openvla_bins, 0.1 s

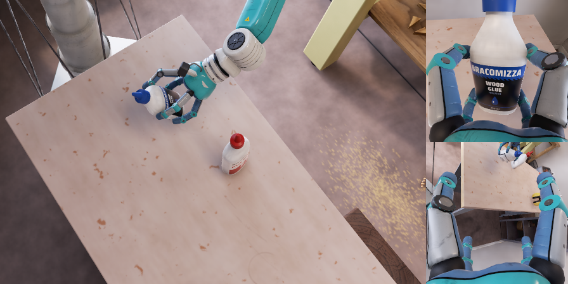R -586 -175 1019, 83 24 51, 0 90 -43, 126, tips 0 -73 123, 72 0 123, 0 72 123, -72 0 123. L -108 -84 1218, -81 49 32, -58 -68 -45, 88, tips 0 52 123, 48 0 123, 0 -50 123, -50 0 123. Camera 1209, 1 -36 -93

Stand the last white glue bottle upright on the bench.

128 128 128 128 128 128 255 128 128 128 128 128 128 128 128 128 128 128 128 132 123 131 121 116 132 148 128 128 128 128 128 128 128 128 128 128 128 128
